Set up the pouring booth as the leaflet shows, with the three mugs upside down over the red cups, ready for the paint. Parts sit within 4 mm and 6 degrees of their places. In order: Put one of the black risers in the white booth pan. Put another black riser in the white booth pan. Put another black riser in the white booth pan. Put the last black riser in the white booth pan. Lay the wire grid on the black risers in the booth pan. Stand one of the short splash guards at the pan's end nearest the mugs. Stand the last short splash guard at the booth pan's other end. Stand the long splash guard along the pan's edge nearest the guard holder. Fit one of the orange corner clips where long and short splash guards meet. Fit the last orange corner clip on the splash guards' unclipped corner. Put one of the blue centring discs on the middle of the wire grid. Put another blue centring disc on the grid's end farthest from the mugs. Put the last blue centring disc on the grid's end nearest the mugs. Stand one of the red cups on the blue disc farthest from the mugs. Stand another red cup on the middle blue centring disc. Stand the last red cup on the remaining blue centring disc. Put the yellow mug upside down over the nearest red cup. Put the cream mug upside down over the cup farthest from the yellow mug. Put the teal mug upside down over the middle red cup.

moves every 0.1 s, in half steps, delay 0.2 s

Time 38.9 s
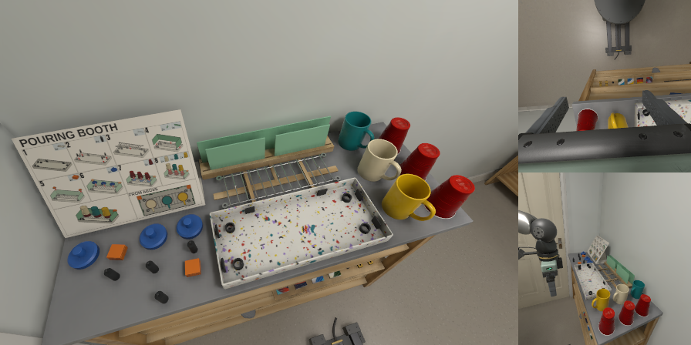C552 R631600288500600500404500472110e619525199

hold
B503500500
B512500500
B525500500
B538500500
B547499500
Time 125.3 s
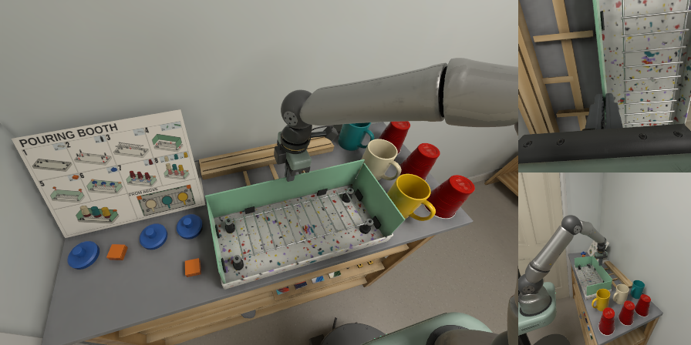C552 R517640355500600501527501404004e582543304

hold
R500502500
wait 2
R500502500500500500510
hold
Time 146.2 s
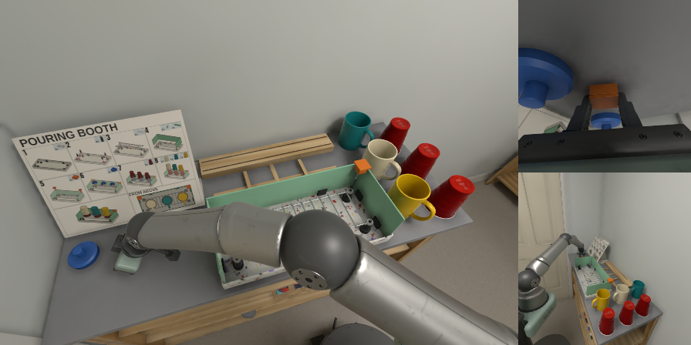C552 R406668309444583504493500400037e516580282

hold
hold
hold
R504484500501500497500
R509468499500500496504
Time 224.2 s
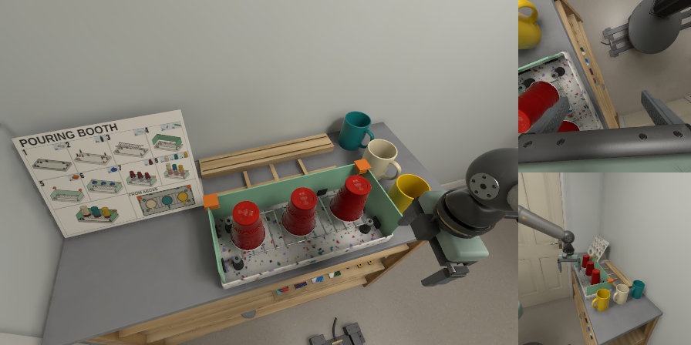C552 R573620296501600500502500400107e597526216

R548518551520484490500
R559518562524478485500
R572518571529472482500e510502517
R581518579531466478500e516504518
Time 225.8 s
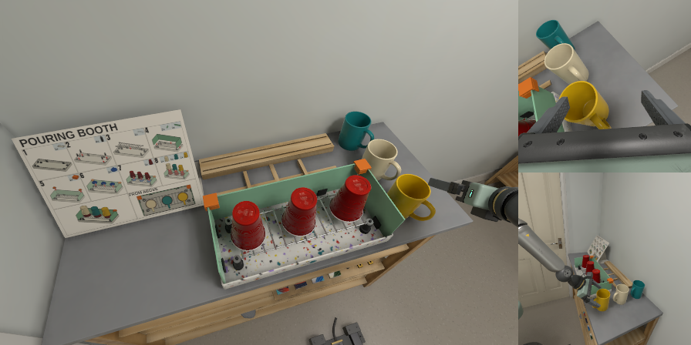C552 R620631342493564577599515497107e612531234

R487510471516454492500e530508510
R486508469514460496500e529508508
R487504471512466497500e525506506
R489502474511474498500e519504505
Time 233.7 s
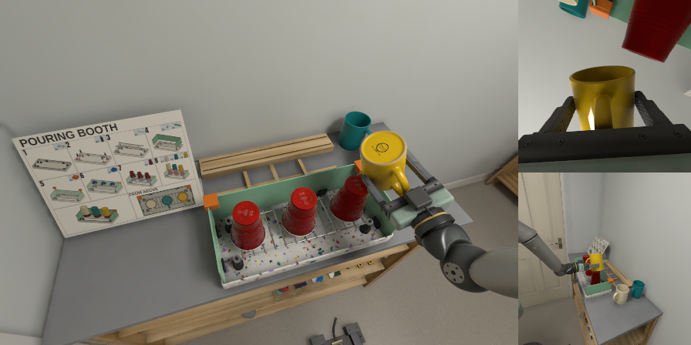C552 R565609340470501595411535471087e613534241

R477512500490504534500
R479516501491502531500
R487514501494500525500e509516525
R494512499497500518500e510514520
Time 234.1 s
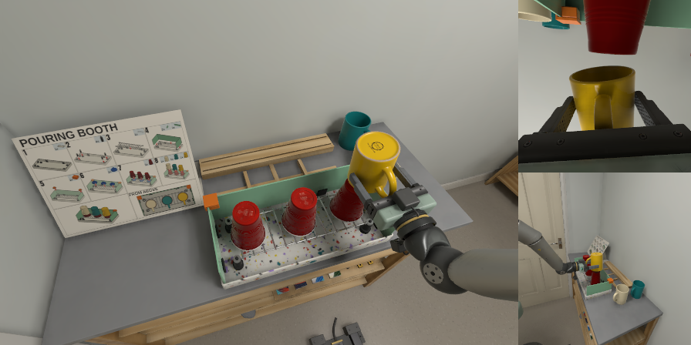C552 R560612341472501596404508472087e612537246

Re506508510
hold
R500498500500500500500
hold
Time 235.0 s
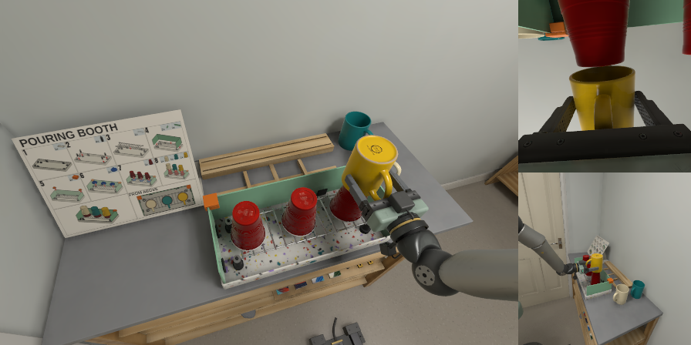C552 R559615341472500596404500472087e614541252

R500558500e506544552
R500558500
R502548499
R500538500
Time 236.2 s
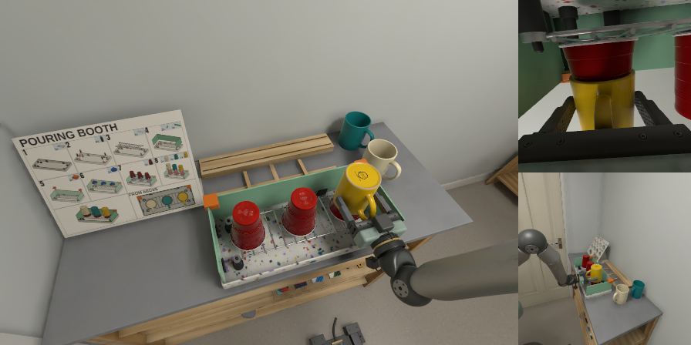C552 R559637341473500596404499473087e613556268

hold
hold
hold
R502498499500500500514
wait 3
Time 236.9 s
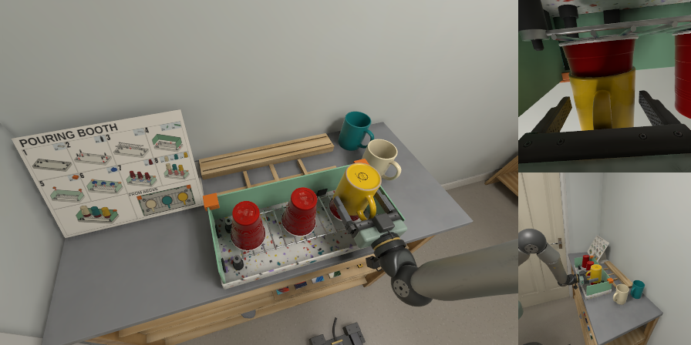C552 R559636341473500596404499473101e614556268

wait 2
R507490477
R515476451
R518454437e511450449
R517434440e509434426
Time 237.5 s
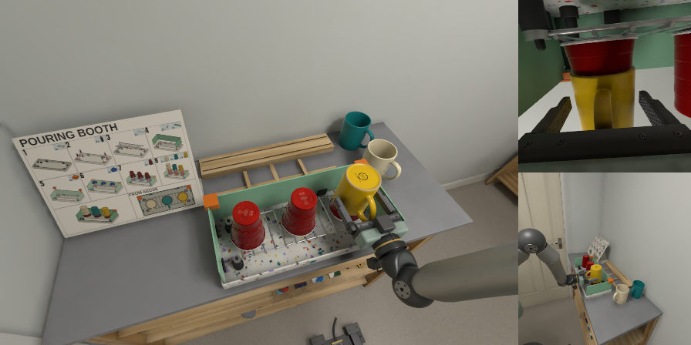C552 R560635337473500596404499473101e614552265

R522418456501500497500
R524416471502498492500
R522438486502498480500
R517462497504498469500
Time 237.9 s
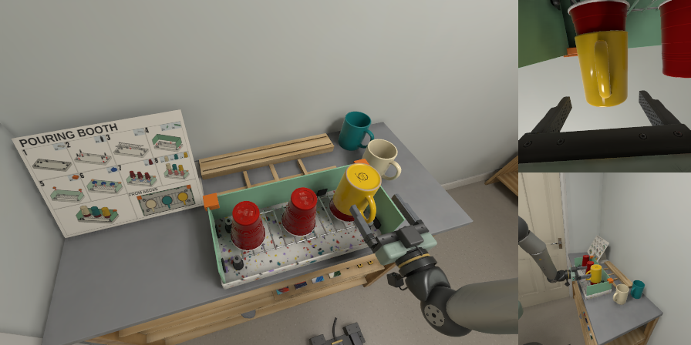C552 R565620326472500596404501472101e615536245

R517474504506496464500
R518478506505496462500
R520480506506496464500
R520484509506494464500
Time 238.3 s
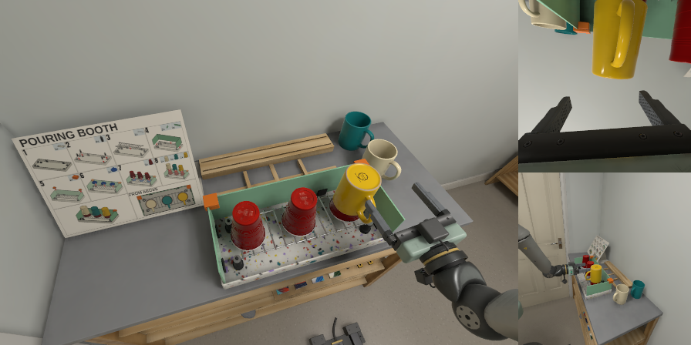C552 R569611325471504596408524471101e612530231

R524488513506494464500
R523490514506494464500
R524494516506494464500
R524496516506494464500
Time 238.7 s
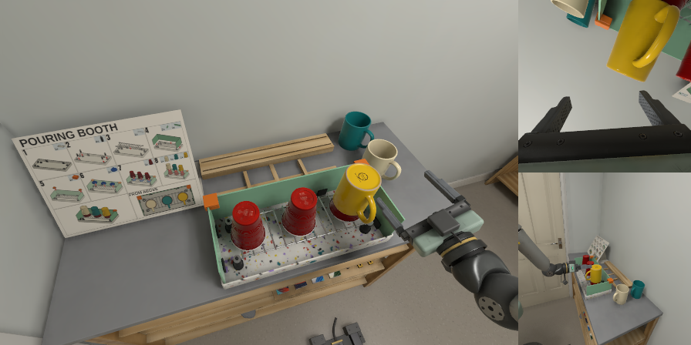C552 R574608327468508594420550469101e612528225

R524498516506494464500
R523500519506492464503
R523502519507492465500
R523504519507492465500
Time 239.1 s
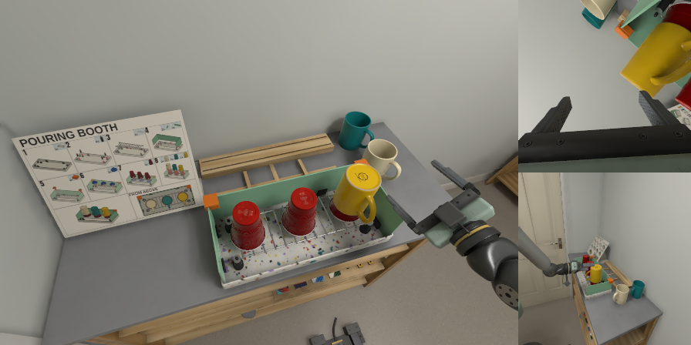C552 R579607331467513593439572468101e612527224

R521504520507492465500e513504506
R521506520507490463500e514504508
R523506519509490464500
R521506520507490465500
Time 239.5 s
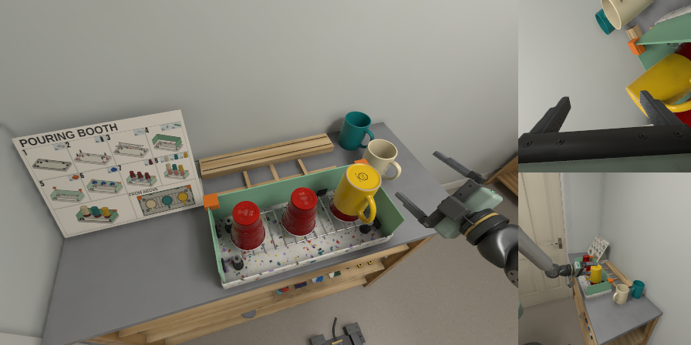C552 R584608335465518592463587469104e615528225

R520508521507490465500
R521510520507490465500
R520508518510488466500
R520508518510488466500
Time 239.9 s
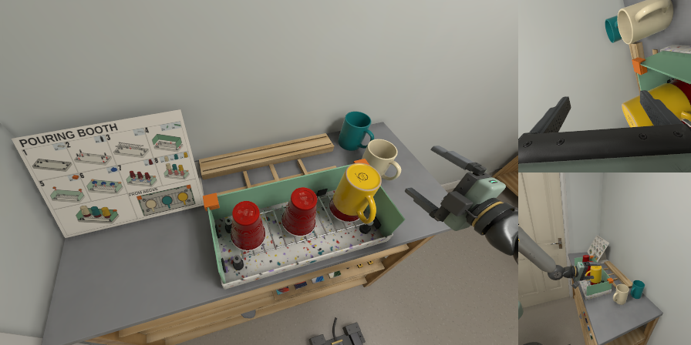C552 R589610340463522590491596472104e616529228

R520510521507488465500
R520510521507488465503
R520510521510488466500
R520512521510486466500
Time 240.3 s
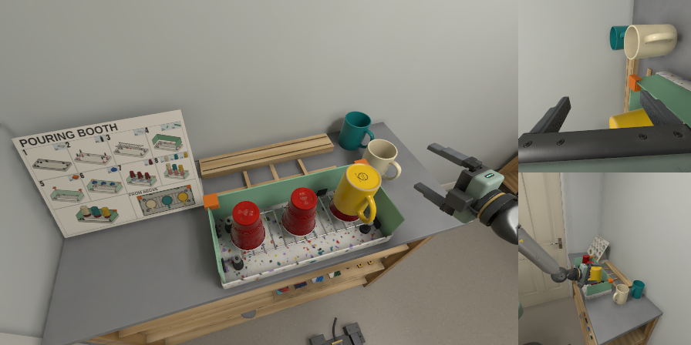C552 R594612345461528588522595480105e618530231

R519514519508486467500
R519512519509486469500
R517512520511486468500
R517512520510486466500e513510518
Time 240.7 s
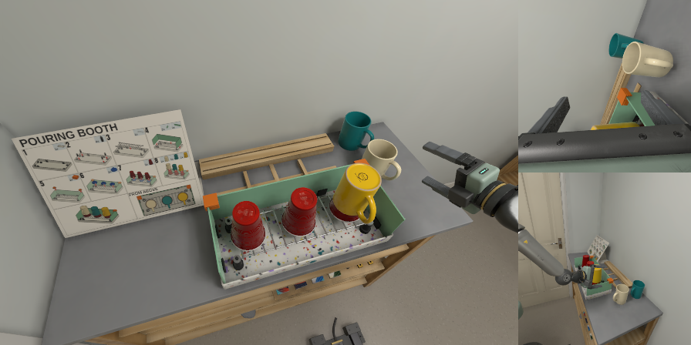C552 R597615348459531586545589489107e619532235

R517512520510484466500
R518516522509484469500
R514516522509484469500
R514516519511484468500
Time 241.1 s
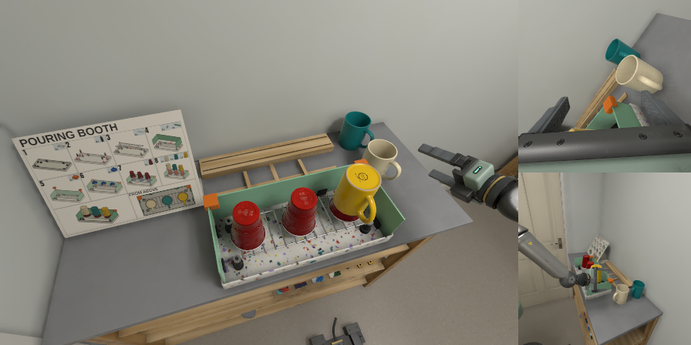C552 R601617353458535583566575502107e622534239

R514518519511484468500
R513520520509484469500
R510520520509482469500
R507522519511482468500
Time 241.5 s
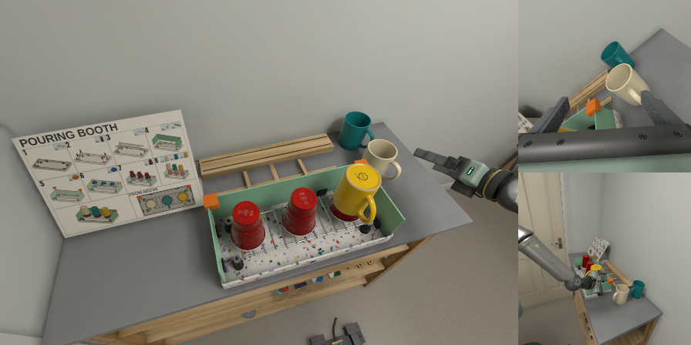C552 R604622358457540581582556516107e623537244

R507522519512482469500
R504522518510480470500
R503524517510480470500
R501526516510482470500
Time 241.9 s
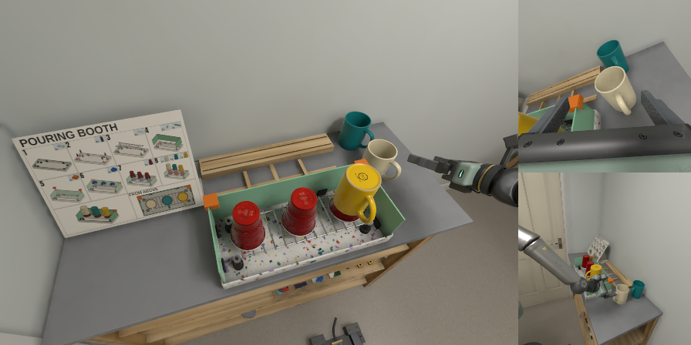C552 R606626362455544578589533532107e623541250

R498524515511482472500
R498524513510482475500
R496520509508486479500
R497514507505490485500
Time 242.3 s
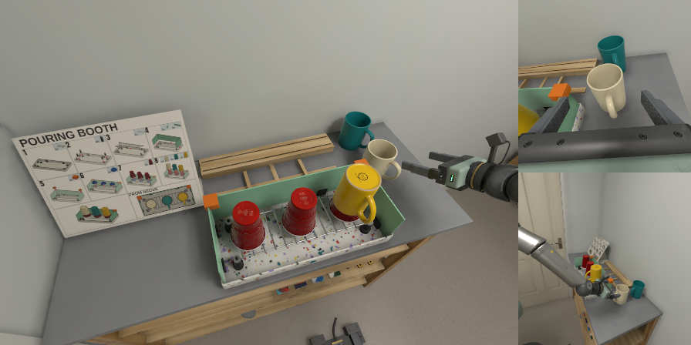C552 R606632365454548575588510547107e623544254

R498506504502494492500
hold
hold
hold
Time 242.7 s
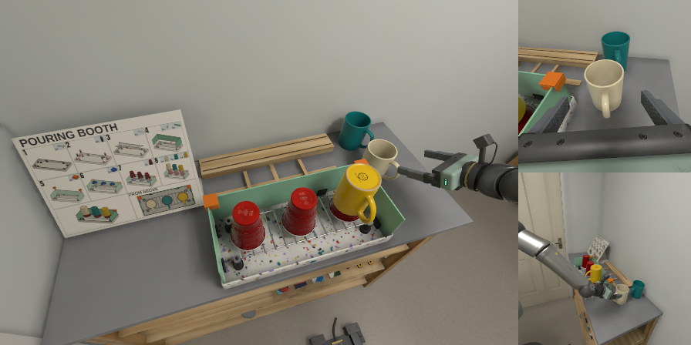C552 R605634367454550573585500553107e623545256

R495510508509500506500
R489522516516500511500
R486536523523502514500e522542540
R483538527529502517500
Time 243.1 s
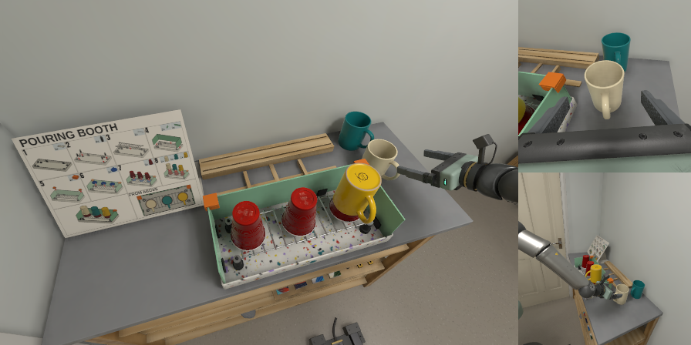C552 R604636368452545575585500553107e624548259

R484542531533502520500
R480542533533502520500
R479540534530502519500
R479536534528502518500e500584554
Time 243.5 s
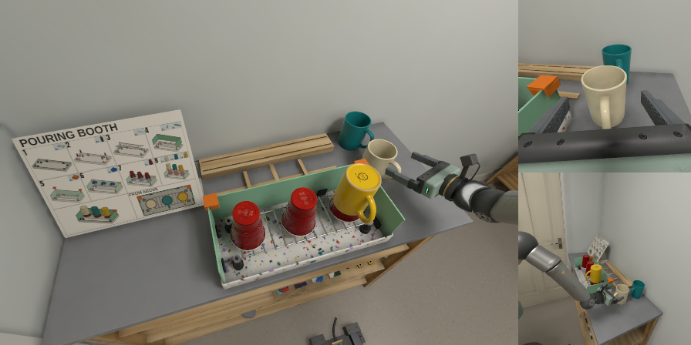C552 R601644374449522583585500552107e629563271

R479528534520502514500e481566542
R478516532511502507500e477544528
R482506528
R489502521
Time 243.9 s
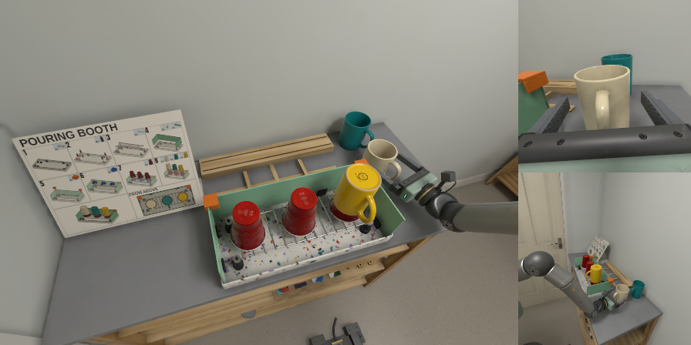C552 R596651382449501586586501551107e626577280

hold
hold
R500500500500500500476
hold
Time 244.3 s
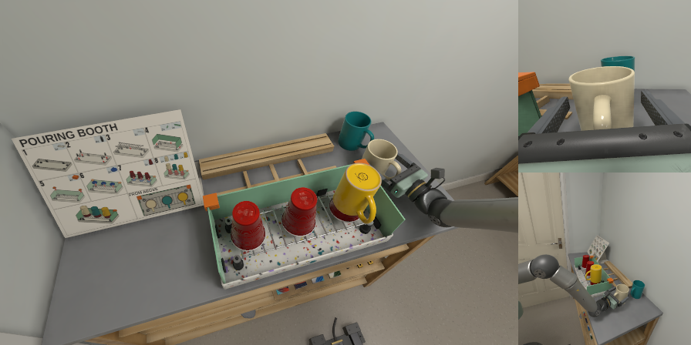C552 R594652385449500586586501551107e625579281

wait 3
R500500500500500500494
hold
hold
R506476494
R510446487
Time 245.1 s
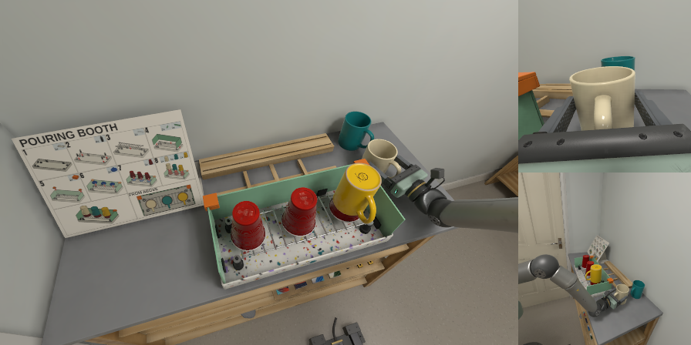C552 R594652385449500586586500551086e625579281

R511414479
R511404477e505426455
R512406478496500509500
R514414480490500518500
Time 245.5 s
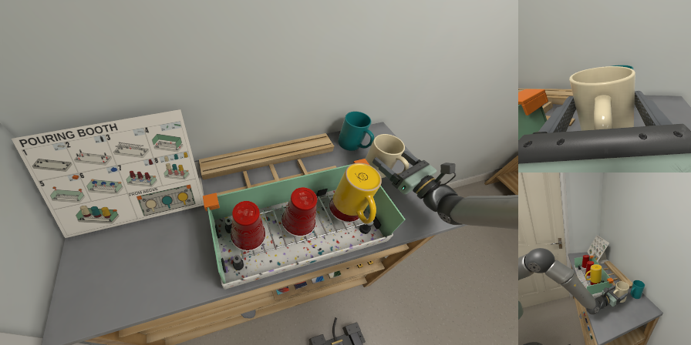C552 R596639382449500586586500551086e625566274

R510424482487502524500
R510430482486504530500
R510434482483504534500
R507436484483502534500e509462457
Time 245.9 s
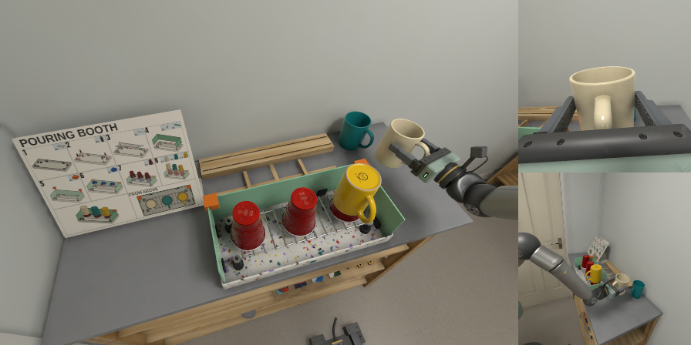C552 R598621377450500587586517549086e626553264

R500436481483502534500e506464456
R491438477482504532500e498462454
R478442471484504531500
R468450471485502533500
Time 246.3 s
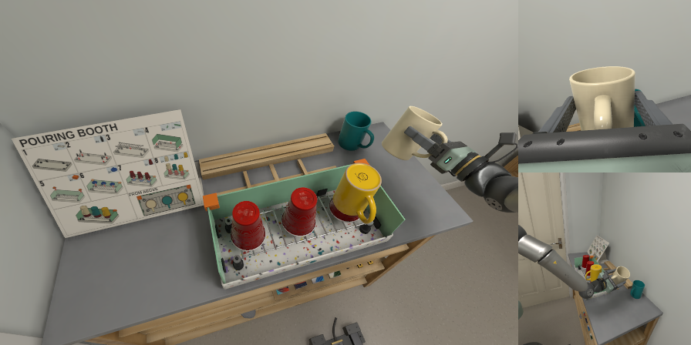C552 R599608373452500588579545542086e627545254

R461460470485502533500
R453468470483504534500
R446476470483504534500
R443484472486502534500
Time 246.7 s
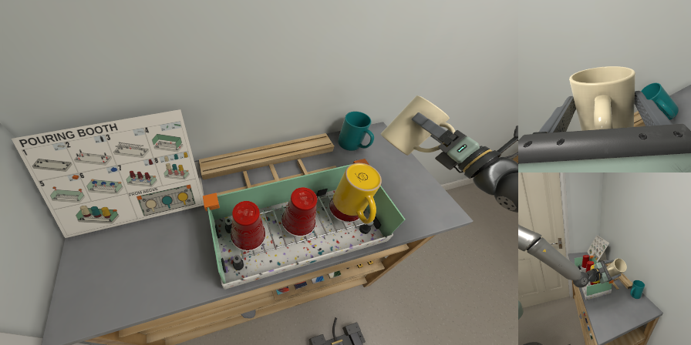C552 R592598367455500589566568533086e622538245

R441490473486502534500
R440494471483502534500
R440498471483502534500
R439498474485502533500
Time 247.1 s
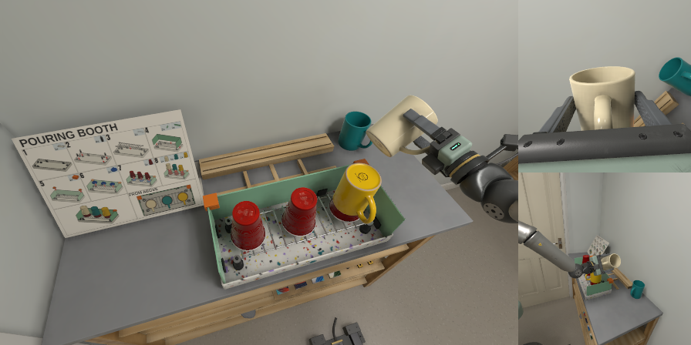C552 R579595361457500590546586522086e618534241

R440500476485502533500
R439500474486502534500e488496496
R441500473486504534500e489498497
R441498473486504534500
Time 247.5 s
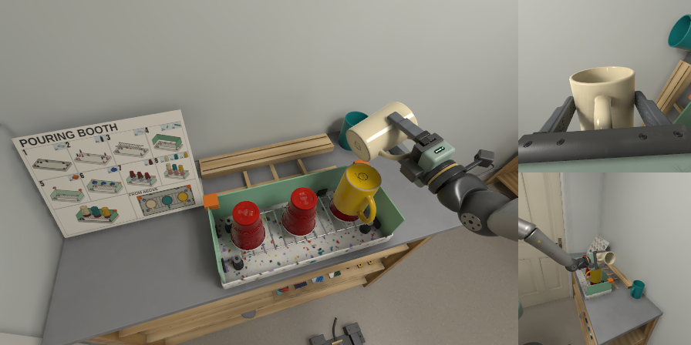C552 R566595355459500591523597510086e614533239

R438498472486502534500
R439498474486502534500
R439500474486502534500
R439500474486502534500
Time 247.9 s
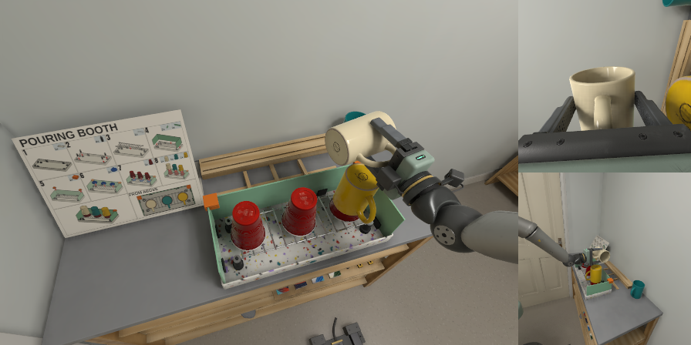C552 R553595349461500592497600499086e610533239

R439500474486502534500
R439498474487502536500
R439498474487502536500e486508516
R441500473486502534500e487510517
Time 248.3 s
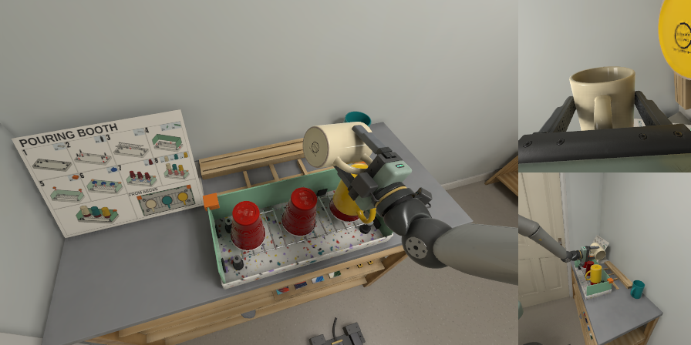C552 R538595342463500593468594487086e605534240

R441500473488504533500
R438498472489502535500
R439498474487502536500
R442498475489502535500
